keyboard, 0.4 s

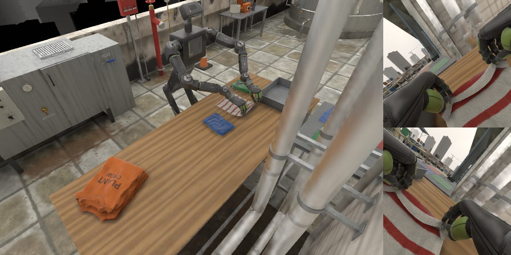R 366 1048 1288, 33 92 -19, 75 -38 -54, 0, tips 17 45 122, 22 59 126, 4 56 124, -13 52 121, -27 53 109. L 482 1046 1405, 17 92 -35, -54 39 75, 0, tips 16 -45 121, 20 -59 125, 3 -57 124, -12 -53 122, -28 -55 109. Base. Camera 1113, -3 68 73, 100 4 0

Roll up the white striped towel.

R> d1 f5 k2 l2 L> f5 k2 l2
